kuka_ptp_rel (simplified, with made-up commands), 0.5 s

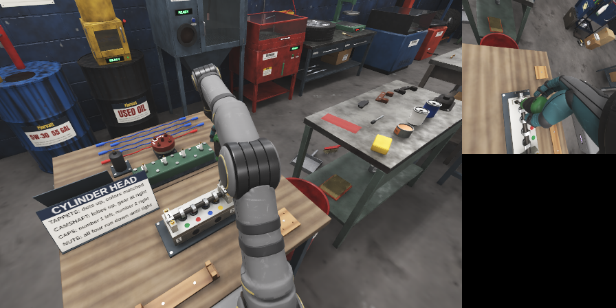R joints 21 32 6 60 -14 95 126, 509 -166 309, 33 24 -91, -72 -57 -41, 37, tips 13 15 104, 20 65 105, 5 66 105. Torso joints 593. Base. Camera 11 113 754, 64 -41 -65, -54 -84 0

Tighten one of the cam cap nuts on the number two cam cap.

PTP_REL {A1 9.02, A2 -5.83, A3 8.97, A4 9.60, A5 -1.87, A6 -17.47, A7 -56.25}
GRIP(38.5)
SET_thumb({thumb_x 0.0, thumb_y -1.1, thumb_z -0.1})
SET_middle({middle_x 0.0, middle_y -1.2, middle_z 0.0})
